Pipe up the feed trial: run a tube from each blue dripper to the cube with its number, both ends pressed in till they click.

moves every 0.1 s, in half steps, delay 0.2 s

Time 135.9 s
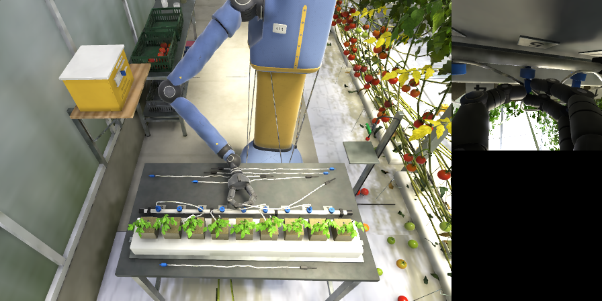C550 R513800416518512402598502518000t500488657i515515660m485505659e422721541

hold
hold
hold
hold
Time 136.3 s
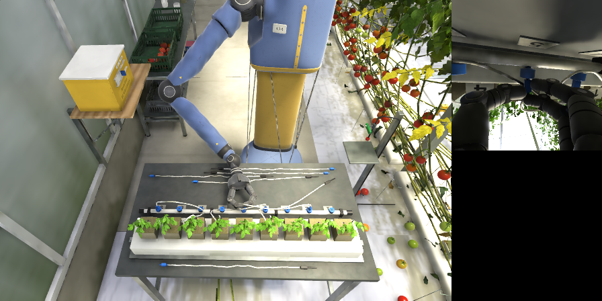C550 R513800416518512402598502518000t500488657i515515660m485505659e422721541

hold
hold
hold
hold
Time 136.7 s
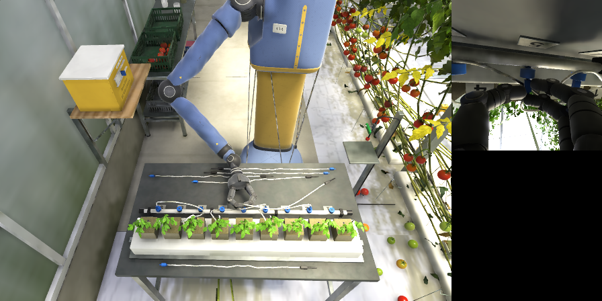C550 R513800416518512402598502518000t500488657i515515660m485505659e422721541

hold
hold
hold
hold
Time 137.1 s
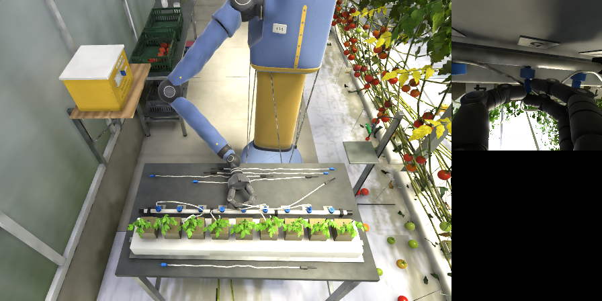C550 R513800416518512402598502518000t500488657i515515660m485505659e422721541

hold
hold
hold
hold
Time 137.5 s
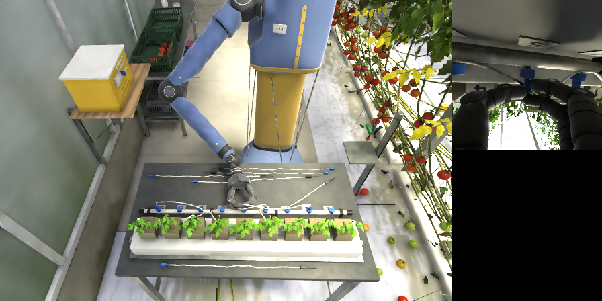C550 R513800416518512402598502518000t500488657i515515660m485505659e422721541

hold
hold
hold
hold
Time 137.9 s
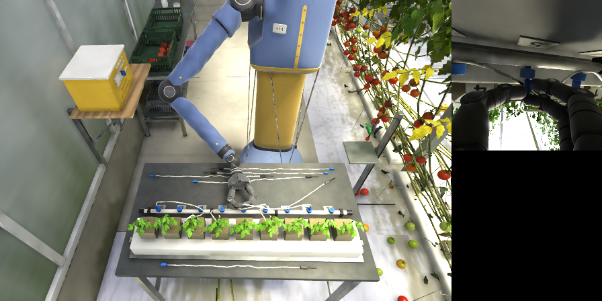C550 R513800416518512402598502518000t500488657i515515660m485505659e422721541

hold
R500500502
R502498500
Rt500516489i500484491m500489492
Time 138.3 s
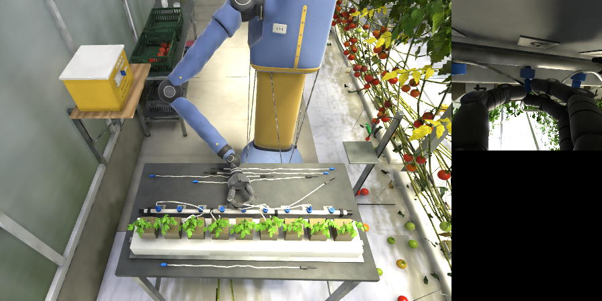C550 R513800416518512402598502518000t500488657i515514660m485505659e422721541

Rt500501498i500497497m500504498
Rt500490502i500506500m500515501
Rt500488503i500507500m500516501
Rt500489502i500508500m500515501
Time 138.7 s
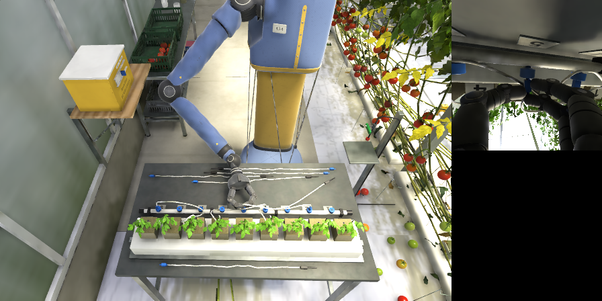C550 R513800416518512402598502518001t500488657i515515660m485507659e422721541

Rt500495500i500504500m500507500
Rt500499499i500501500m500501500
Rt500501499
hold
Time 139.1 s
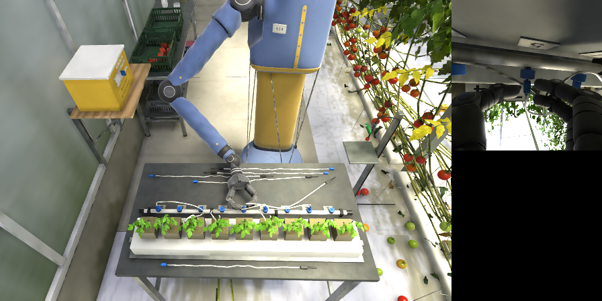C550 R513801416518512402598503518025t500476659i515522660m485523660e422721541

R502496500t500501500
R500490498500502498500
R500486496500502494500t500504500i500496500m500496500
R502490498t500504500i500495500m500495500
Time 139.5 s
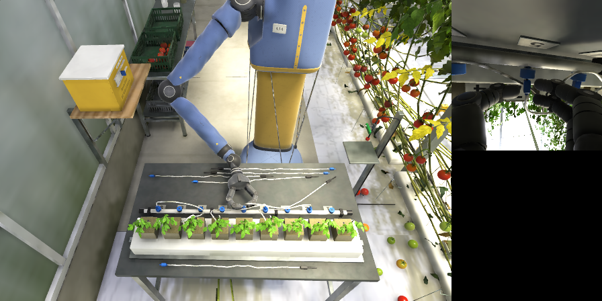C550 R513800416518512402598503518023t500477658i515522660m485522660e422721541

Rt500504500i500495500m500495500
R502496502t500503500i500495500m500495500
Rt500503500i500495500m500495500
Rt500503500i500495500m500495500
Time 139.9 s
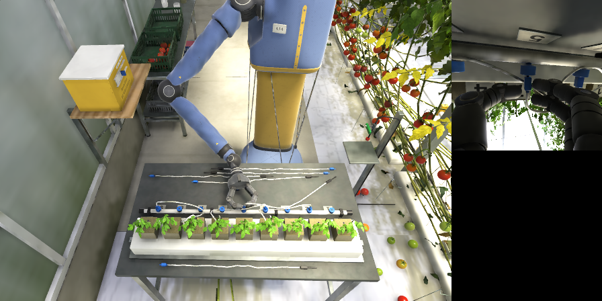C550 R513799415517512402598500518015t500480658i515518660m485518660e422721541

Rt500504500i500500499m500495500
Rt500499500i500501500m500495500
Rm500495500
Rm500495500
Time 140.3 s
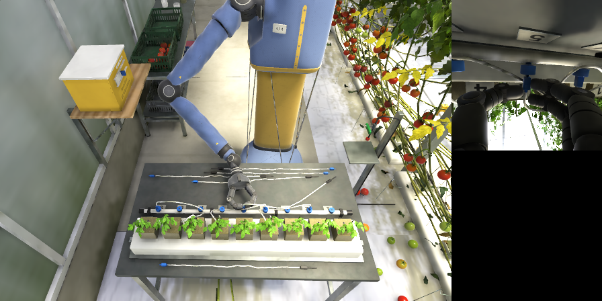C550 R513799415517512402598500518008t500483659i515515661m485512660e422721541

Rm500495500
Rm500494500
Rt500506498i500496498m500496498
Rt500516491i500487493m500489492
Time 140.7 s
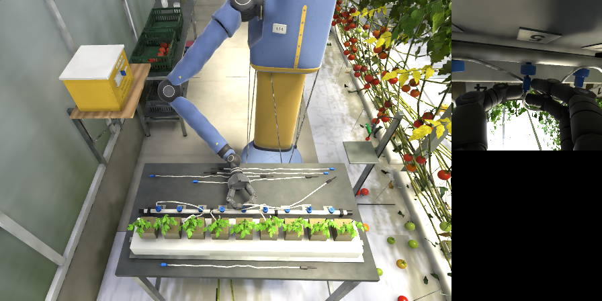C550 R513799415517512402598500518007t500482659i515516660m485507661e422721541

Rt500525484i500480489m500483487
Rt500521486i500483490m500485489
Rt500516490i500486493m500488493
Rt500513493i500488494m500491495
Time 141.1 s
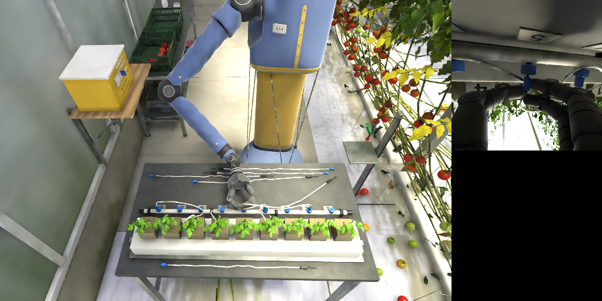C550 R513799415517512402598500518000t500486657i515513659m485504658e422721541

Rt500515491i500486493m500490494
Rt500518489i500483492m500487492
Rt500520486i500481490m500485490
Rt500523484i500478488m500482488
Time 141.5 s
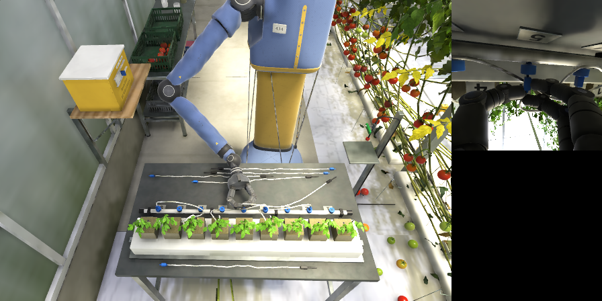C550 R513799415517512402598500518000t500487657i515514659m485503658e422721541

hold
R502500500t500523483
R502508500
R502516502
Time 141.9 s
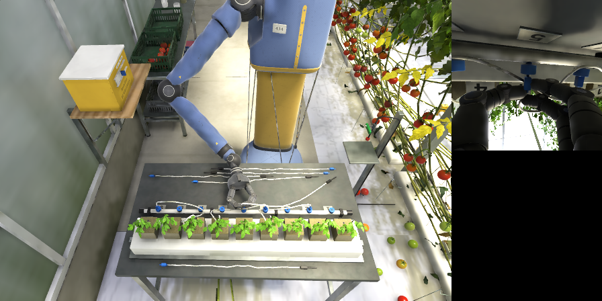C550 R513799415518512402598500518000t500487657i515514659m485501658e422721541

R502526502t500523484
R504534502e514516495
R504536502
R504530502
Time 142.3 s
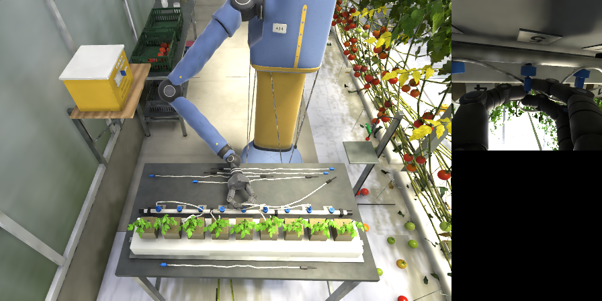C550 R513799415517512402598500518000t500487657i515514659m485501658e423721541

hold
R504526502
R504514502
R504500502
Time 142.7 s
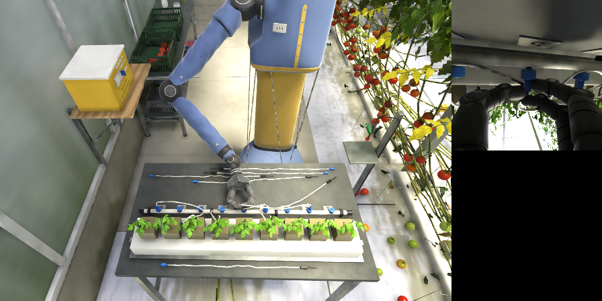C550 R513801415517512402598500517000t500487657i515514659m485500657e423722540

R504498502
hold
hold
hold
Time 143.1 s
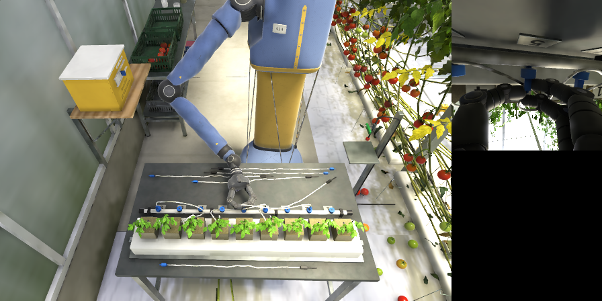C550 R513800415517513402598500518000t500488657i515514659m485500657e422721540

Rt500517489i500483491m500492493
Rt500503497i500496497m500507499
Rt500491502i500506500m500519502
Rt500489503i500508501m500521503
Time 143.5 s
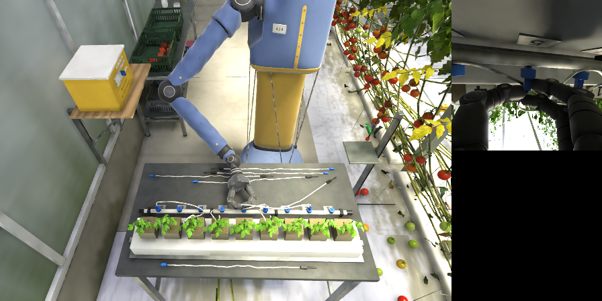C550 R513800415517512402598500518000t500487657i515514659m485501657e422721541

Rt500489502i500509501m500518502
Rt500494501i500505501m500509501
Rt500499499i500501500m500502500
Rm500498500
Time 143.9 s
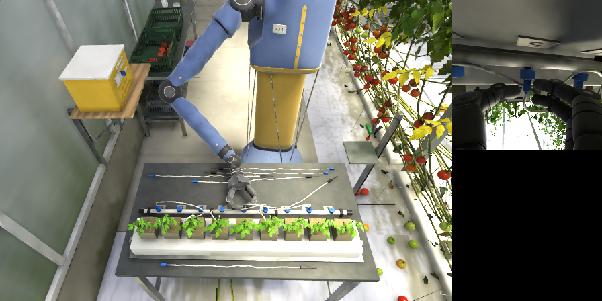C550 R513801415518512402598500518023t500476659i515522660m485522660e422722540

R502496504
R500494504t500501500
R500492510
R501488518
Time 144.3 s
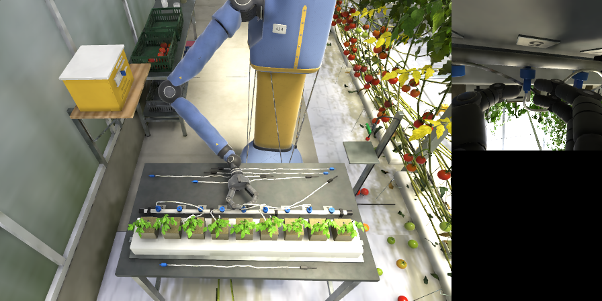C550 R513800415517512402598500518023t500476658i515522660m485522660e422722541

R503486528e490492507
R504484534
R514482541502498496500
R522480545506496490500t500502500i500497500m500497500
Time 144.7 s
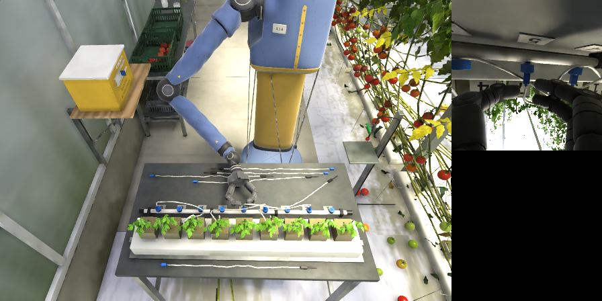C550 R513798420517512402598500518022t500477658i515522660m485522660e420720542

R532478546513492485500t500503499i500497499m500497499e473476515
R540480542517488479500t500502500i500498500m500498500e469464511
R540482532521488475500t500504499i500497499m500497499e470460509
R539486526525488475500t500500501i500500501m500500501e472460507
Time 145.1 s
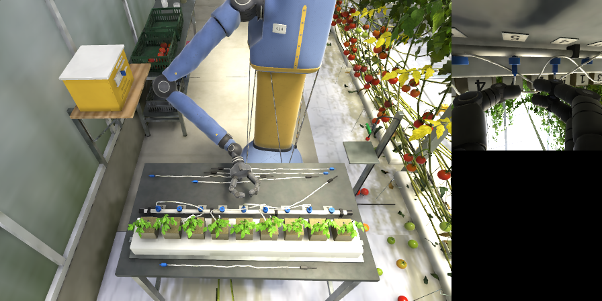C550 R518794429523518404597490521018t500479658i515520660m485519659e416717546

R541488522527490477500t500502499i500497499m500497499e474458501
R543490522529492477500t500499501i500501501m500501501e478458497
R545488520529492479500e484460491
R549488518531494482500
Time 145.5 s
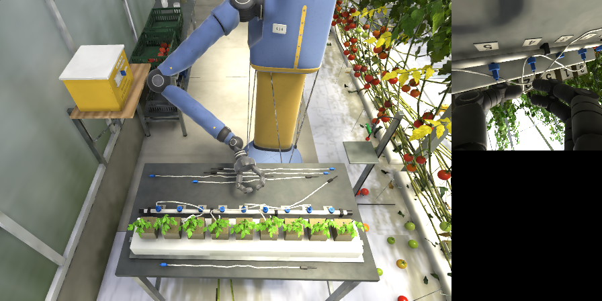C550 R527792435534530411592468524015t500481658i515518660m485518659e410710547

R551488517533496482500
R555490517535498484500
R559490517535500488500e508466462
R561490515535502490500e516466453
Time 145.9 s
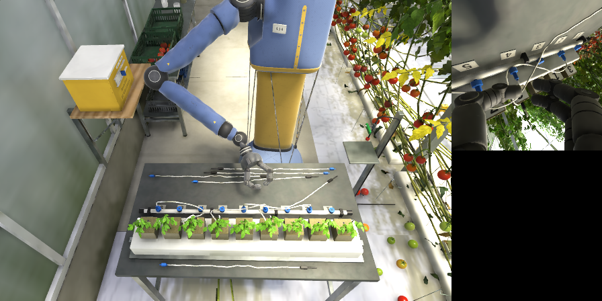C550 R538790440542544420585449517016t500480659i515519660m485519660e408703544

R565490513537506490500e525472447
R569490513536508492500e535476440
R571492516536510496500
R571492516536512500500
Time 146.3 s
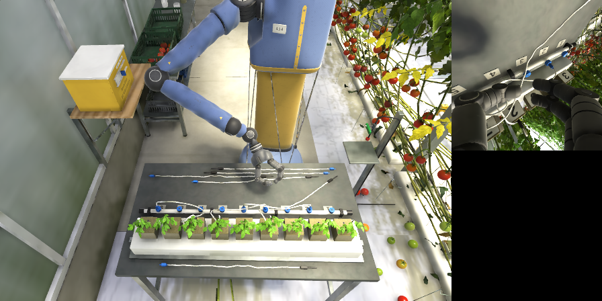C550 R552789443544560433580440499016t500480659i515519660m485519660e412697535

R575492516534514502500e572482415
R577492516534516504500e587482408
R577492514534518508500e605484403
R579494516532520510500e615484404
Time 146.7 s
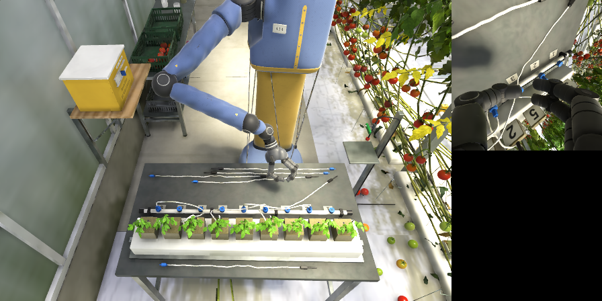C550 R567789447538574445578442476017t500480659i515519660m485519660e425694519

R579494516532522510500e625486410
R579496516529522511500e634488417
R579496516529522513500e640488423
R581498516529524513500e642482431
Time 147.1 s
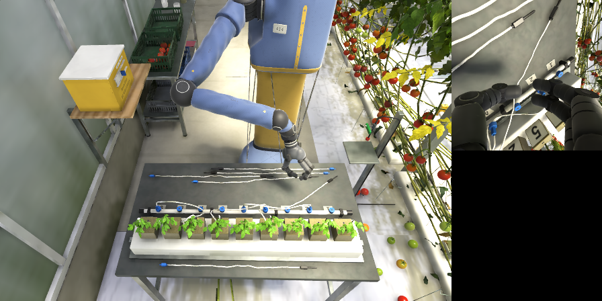C550 R583788451527587459575455452017t500480659i515519660m485519660e448692499

R581500518527524513500e645460435
R581502516525524513500e645436439
R579506516527524513500e643428449
R577508516527522511500e636434463
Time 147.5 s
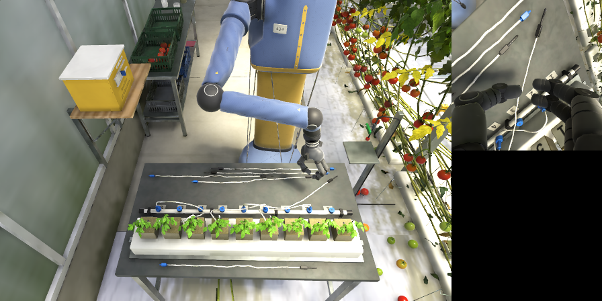C550 R600789454513596475568473432017t500480659i515519660m485519660e479686484

R577514518526522509500e631446474
R573526518524520507500e619476488
R556538511518514505500
R536548506510508502500
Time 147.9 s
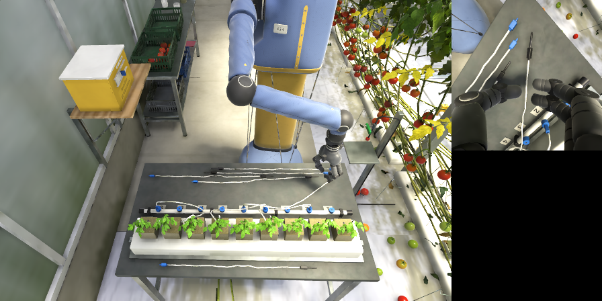C550 R616792458502600493556493418017t500480659i515519660m485519660e510672475

R516548507504504500500
R504538504
R502522502
hold
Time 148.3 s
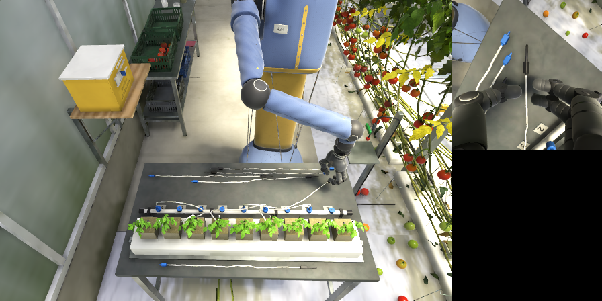C550 R623803459499600500551501414017t500480659i515519660m485519660e523677476

hold
hold
R500498502
hold
hold
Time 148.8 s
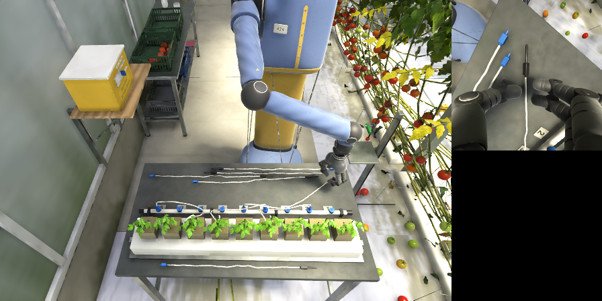C550 R623805459500600500551500414017t500480659i515519660m485519660e524680476

hold
R504520506500496500500
R507542510500494500500
R508544508500492500500e516524507
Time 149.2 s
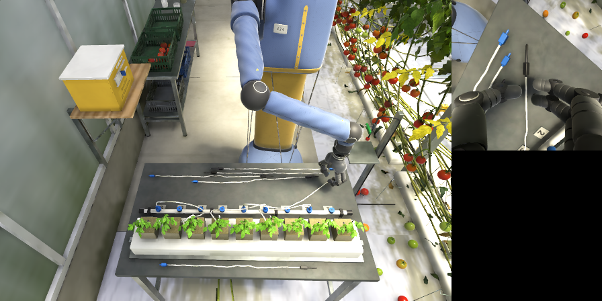C550 R623805459500600500552500414017t500480659i515519660m485519660e523680476

R506536506e514516505
R504530504498496500500
R502524504
R500518502
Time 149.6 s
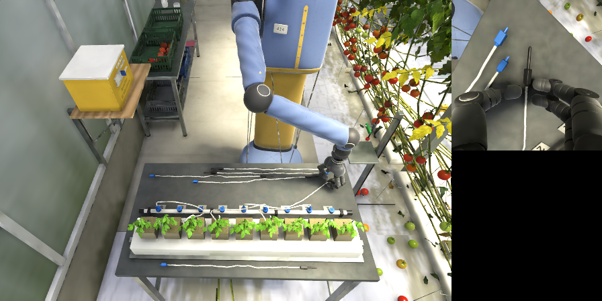C550 R624815461500600500556500417017t500480659i515519660m485519660e527684477

R500516502
hold
Rt500504500i500496500m500496500
Rt500505500i500495500m500495500
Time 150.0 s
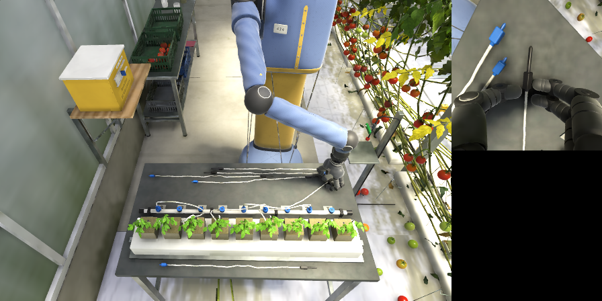C550 R624819461500600500556500417016t500480658i515519660m485519660e527687478

hold
Rt500498500i500501500m500495500
Rm500495500
hold
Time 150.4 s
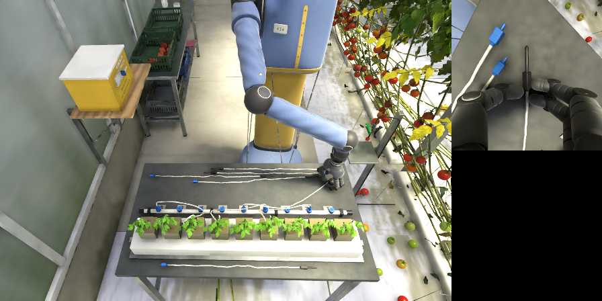C550 R624819461500600500556500417010t500483658i515517660m485514660e527687478

Rt500499501i500501501m500496501
R500502502m500496501
Rm500496501
Rm500496501
